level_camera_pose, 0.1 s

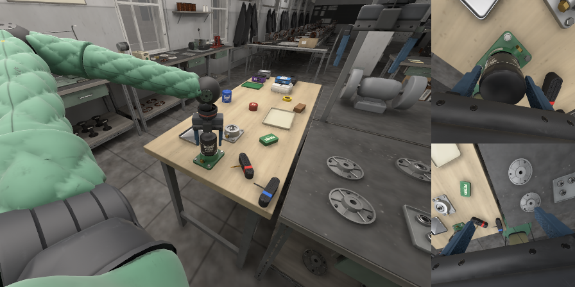R 394 100 470, 0 100 0, 79 0 -62, 110. L -28 397 514, 0 100 0, 100 0 -3, 78. Base. Camera 482, 0 62 79, 100 0 0
R599525367500600500579500438110 L493599379500600500600500497078 B500500500

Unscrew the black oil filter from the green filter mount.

L493599379500600499586500450078
